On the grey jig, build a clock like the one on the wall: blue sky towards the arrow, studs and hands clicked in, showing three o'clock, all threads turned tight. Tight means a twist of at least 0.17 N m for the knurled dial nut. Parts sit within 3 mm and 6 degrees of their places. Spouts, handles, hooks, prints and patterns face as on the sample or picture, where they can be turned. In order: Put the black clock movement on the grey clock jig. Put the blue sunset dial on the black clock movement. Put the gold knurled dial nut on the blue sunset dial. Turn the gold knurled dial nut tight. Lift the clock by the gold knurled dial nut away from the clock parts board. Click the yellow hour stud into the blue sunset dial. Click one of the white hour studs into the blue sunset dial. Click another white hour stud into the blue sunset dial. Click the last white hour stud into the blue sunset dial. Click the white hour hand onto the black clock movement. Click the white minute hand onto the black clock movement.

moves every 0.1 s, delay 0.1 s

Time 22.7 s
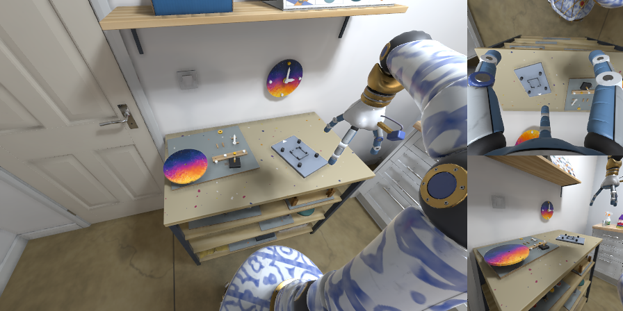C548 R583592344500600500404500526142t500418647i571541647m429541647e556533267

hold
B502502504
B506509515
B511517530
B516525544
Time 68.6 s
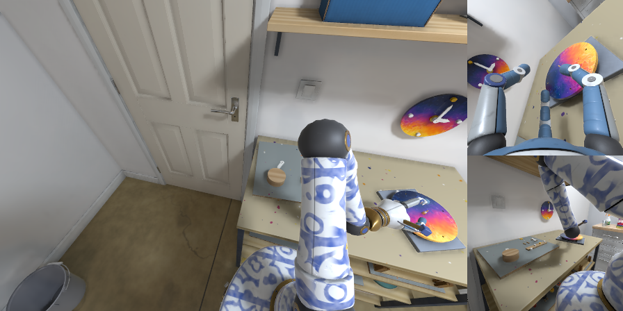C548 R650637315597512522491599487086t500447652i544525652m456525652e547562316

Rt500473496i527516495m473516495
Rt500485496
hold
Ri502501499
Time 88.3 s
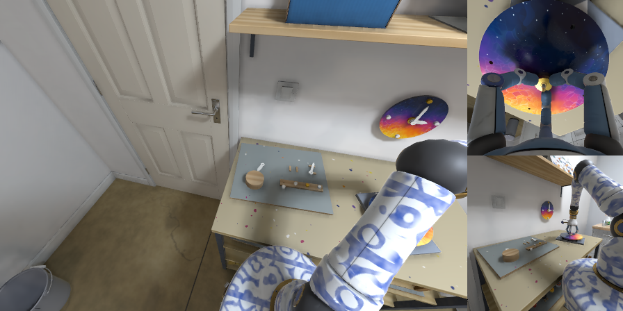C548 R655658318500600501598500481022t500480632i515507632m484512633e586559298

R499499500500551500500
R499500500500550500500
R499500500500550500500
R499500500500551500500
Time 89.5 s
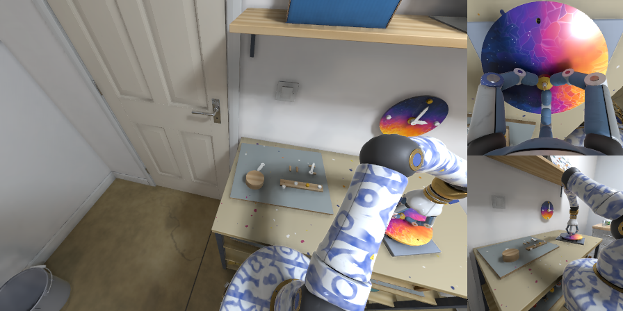C548 R656658318500600501452501412025t500478632i516508632m483512633e580567310

Rt500497500i503502500m496502500
Rm498501500
R499500499500495500500i503502500
R499500499500485500500m499499499
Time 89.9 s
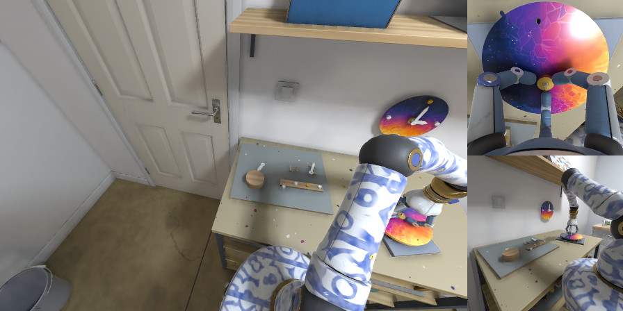C548 R655658318500600501455501411031t500476632i519510632m480514633e580567310

R500500500500472500500i502502500
R501500500500460500500m499499500
R500500499500452501500
R500500499500450501500
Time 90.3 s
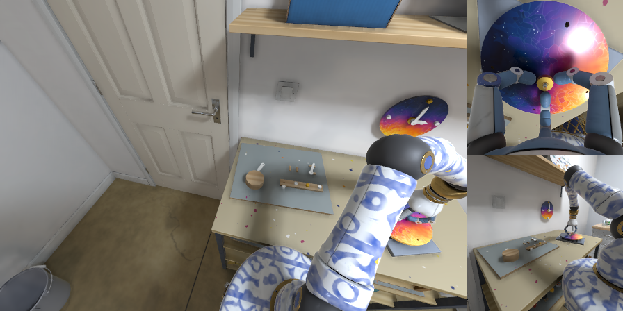C548 R655658318500600501511501401033t500475632i521512632m479513633e582564306

R500499500500450500500t500500501
R500500500500450500500
R500500500500450500500
R500500500500450500500
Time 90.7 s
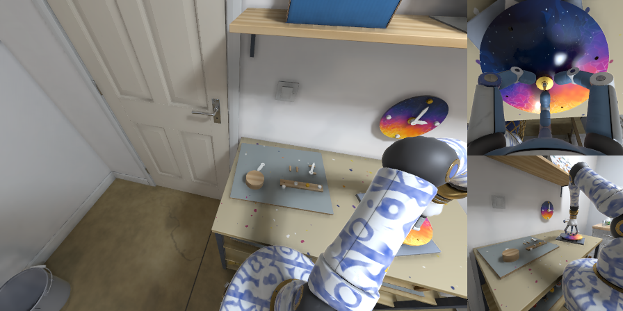C548 R655658318500600501577501436033t500475633i521512632m478513633e585560300

R499499499500449500500
R499500499500449500500
R500500500500450500500
R500500500500450500500
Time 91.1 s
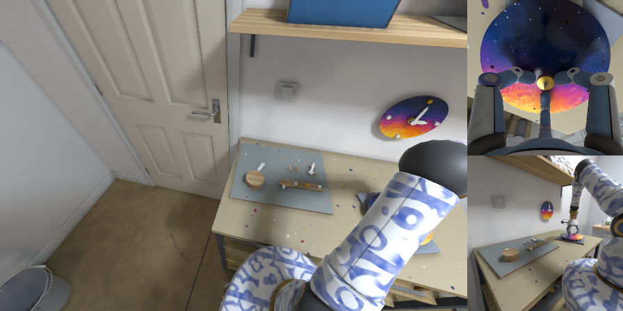C548 R655658318500600501600500509033t500475633i521512632m478513633e587558295

R500500500500450501500
R500500500500450501500
R500500500500450500500
R500500499500450500500
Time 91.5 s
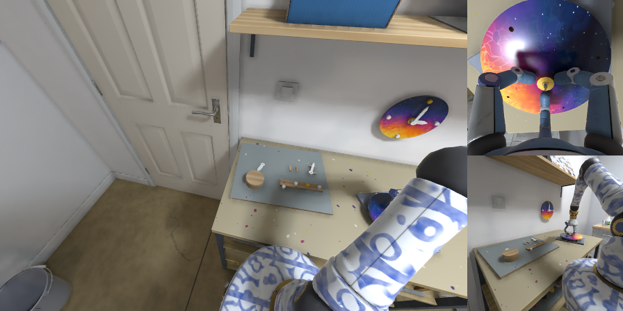C548 R655658318500600500565500576033t500475633i521512632m478513633e591556289

R500500499500449500500
R500500500500449500500
R499500500500450500500
R499500500500450500500
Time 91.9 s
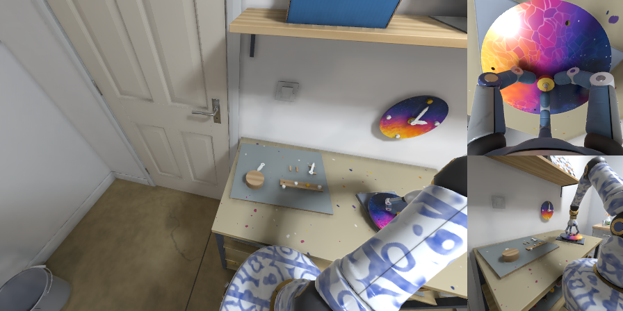C548 R655658318500600500492500600033t500475633i521512632m478513633e594555284

R500500500501450500500
R500500500501450500500
R500500499500450500500
R500500499500450500500
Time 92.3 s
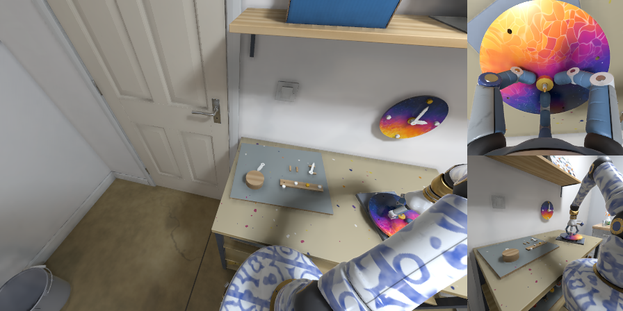C548 R655658318500600501425500566033t500475633i521512632m478513633e597555278

R499501500500450500500
R499501500500450500500
R500500500501454500500t500505500i496498501m504497500
R500500500501464500500
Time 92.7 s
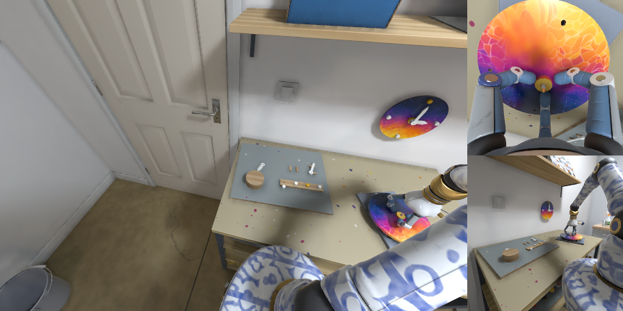C548 R655658317500600501400500497031t500477633i520512632m479512633e600556273

R500500500500482500500t500505500i496498500m505497500
R499500500500505500500t500499500i495497500m501500500
R499500500500525500500
R500500500500540500500t500499499i498499500
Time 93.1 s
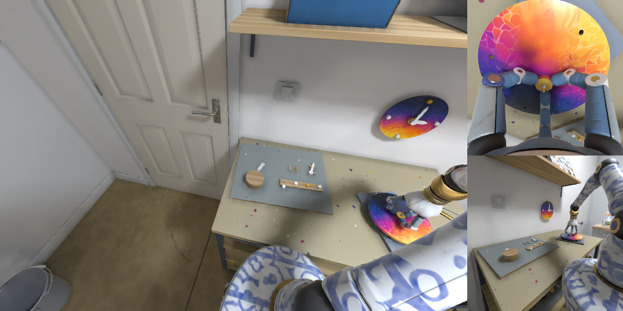C548 R655658317500600501400500498025t500478633i516509633m482511633e600556273

R500500500499549500500t500504497i497499497m505497497
R500500500499551500500t500507496i493496494m509494494
R501499500500550500500t500509495i490495492m512492492
R501499500500550500500t500508496i490495494
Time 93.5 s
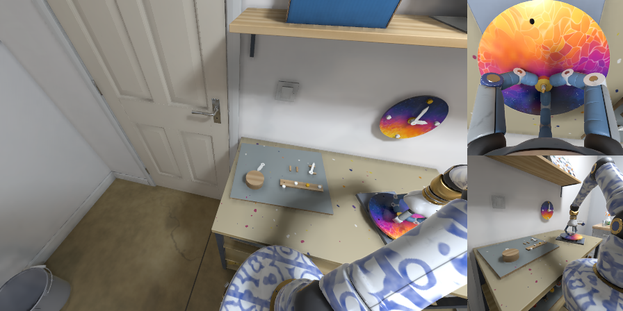C548 R655659318500600501426500568022t500480632i515508632m483511632e597555278

R500499499500550500500
R500499499500551500500
R500499499500551501500
R500499499499550501500
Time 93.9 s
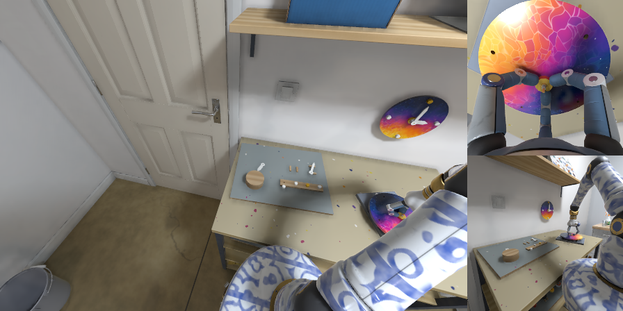C548 R655658318500600501495499600022t500480632i515508632m483511632e594555283

R500500499499550500500
R500500498500551500500
R500499498500551500500
R500499499499550500500
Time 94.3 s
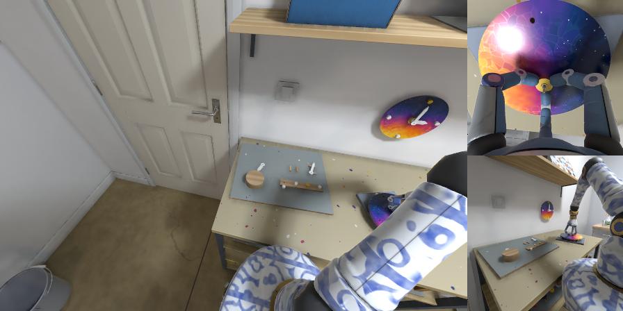C548 R655659318500600501567500574022t500481632i515508632m484511632e591556288

R500500499499550500500
R500500499500550500500
R500499499500551500500
R500499499500551500500
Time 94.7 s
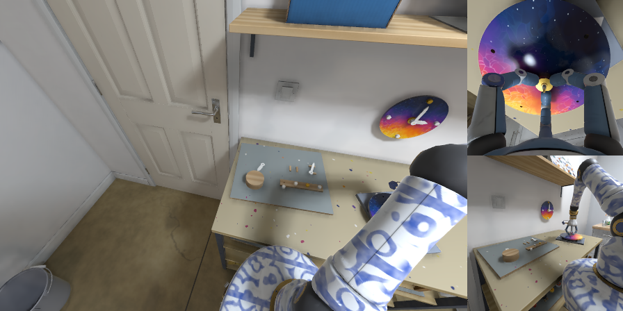C548 R655659318499600501600500506022t500480632i515508632m484511632e588558294

R499499499500550500500
R499499499500550500500
R499499499500550500500
R499499500500550500500
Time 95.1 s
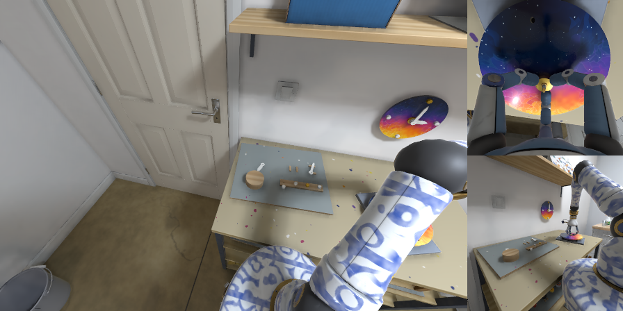C548 R655659318500600501576501434022t500480632i515508632m484511632e586560299

R499500500500550500500
R499500500500551500500
R499499500500551500500
R499499500500550500500
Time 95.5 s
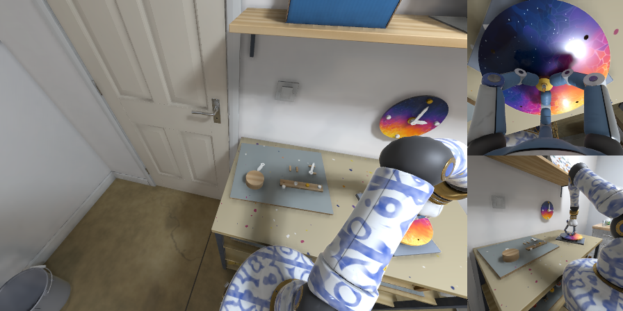C548 R655659318500600501507501400022t500480632i515508632m484511632e583563304

R500499500500545500500t500504498i494498496m506496496
R500499500500535500500t500501500i499500500m501500500
R500499501500523500500t500499500i501500500m499500500
R500499500499510500500t500498500i501501500m499500500
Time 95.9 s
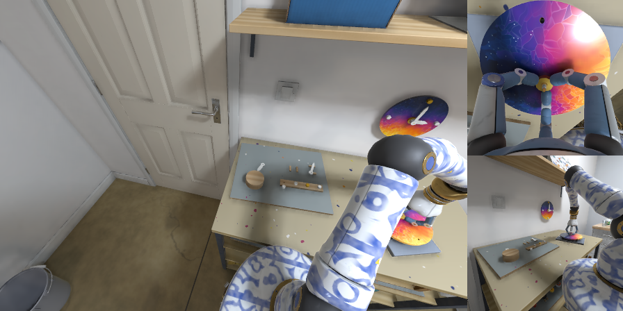C548 R656659318500600501455501411024t500480633i517509633m483512633e581565307

R500500500t500497499i501501499m498500499
R500500500500500500500t500497499i502501499m497501499
Rt500498500i502502500m497501500
Ri502501500m499500500
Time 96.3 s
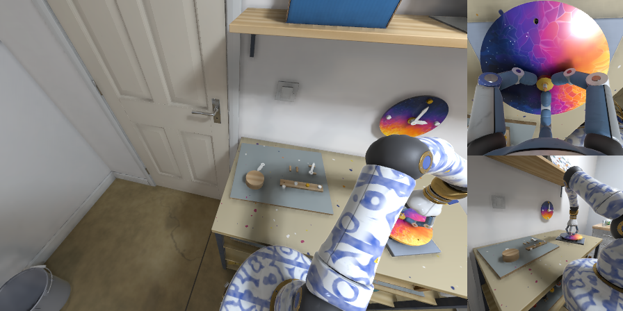C548 R656658318500600501453501412029t500476632i518510632m480513632e581565308

R500496500t500498500i504503500m498500500
R500491500t500498500m498500500
R500485500m498500500
R500480500
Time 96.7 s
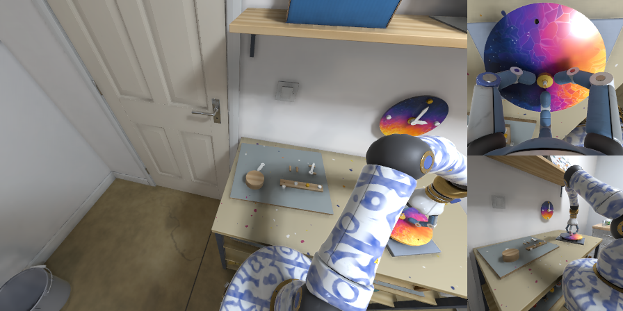C548 R656655318500600501453501412034t500474632i522512632m479513632e580564307

R500477500
R499476500
R500481500
R500488500
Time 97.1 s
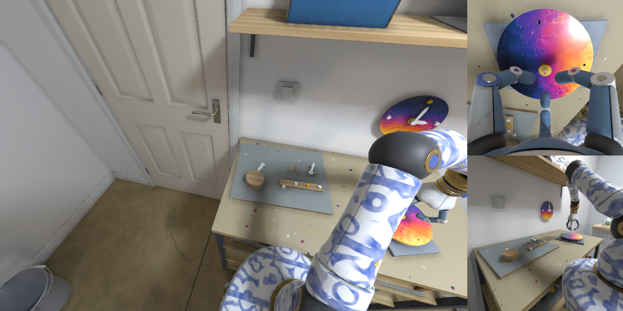C548 R656645318500600501453501412035t500474632i522513632m478513632e579560305

R500494500
hold
hold
hold
Rt500498502i502501502m498501502
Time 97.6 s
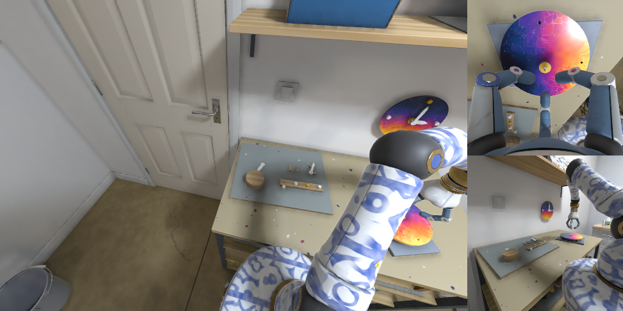C548 R656644318500600501453501412035t500474632i522513632m478513632e578560304

Rt500482509i515509509m484509509
Rt500452510i542524512m458524512
Rt500436499i560535499m440535499
Rt500439486i553531488m447530488
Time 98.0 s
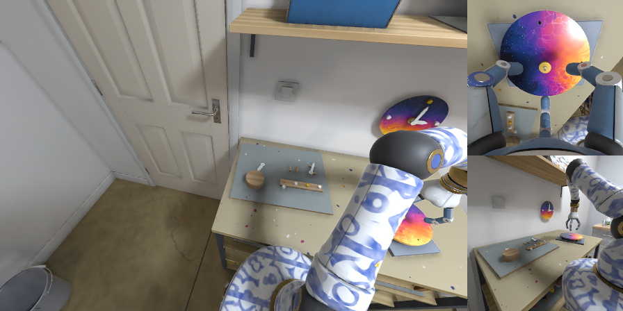C548 R656644318500600501453501412126t500428643i561535645m439536645e578560304

Rt500464485i534520483m466520483
Rt500484490
hold
hold
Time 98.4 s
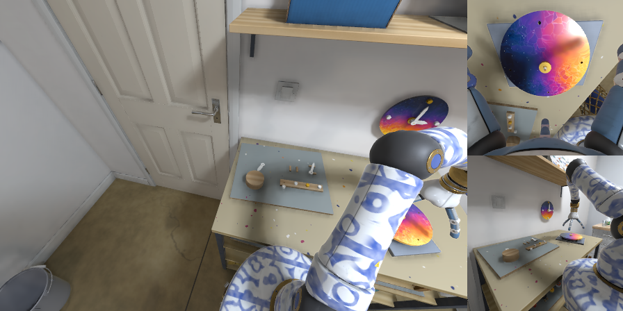C548 R656644318500600501453501412142t500392627i595555629m406555630e578560304

R500492500
R500486500500498500500
R499489500500493500500
R499498500499489500500
